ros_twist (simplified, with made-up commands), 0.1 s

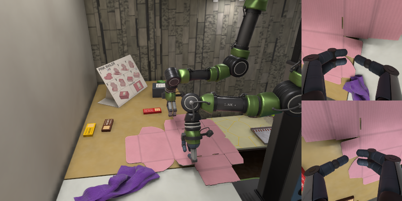R 518 -210 67, 1 24 -97, 0 97 24, 17, tips 0 -16 129, 12 18 131, -12 18 131. L 517 119 66, 1 -24 -97, 0 97 -24, 15, tips 0 15 128, 12 -18 131, -12 -18 131. Base. Camera 740 765 643, -10 -90 -43, -99 13 -4

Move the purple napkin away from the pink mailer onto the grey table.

right_twist: {linear: {x: 0.000, y: 0.000, z: 0.000}, angular: {x: 0.00, y: 0.00, z: 0.00}}
right_gripper: {position: 0.020}
right_thumb: {thumb_x: 0.000, thumb_y: 0.000, thumb_z: 0.000}
right_index: {index_x: 0.000, index_y: 0.000, index_z: 0.000}
right_middle: {middle_x: 0.000, middle_y: 0.000, middle_z: 0.000}
left_twist: {linear: {x: 0.000, y: 0.004, z: 0.003}, angular: {x: 0.00, y: 0.00, z: 0.00}}
left_gripper: {position: 0.020}
left_thumb: {thumb_x: 0.000, thumb_y: 0.014, thumb_z: 0.003}
left_index: {index_x: 0.000, index_y: 0.000, index_z: 0.000}
left_middle: {middle_x: 0.000, middle_y: 0.000, middle_z: 0.000}
cmd_vel: {linear: {x: 0.000, y: 0.000}, angular: {z: 0.00}}
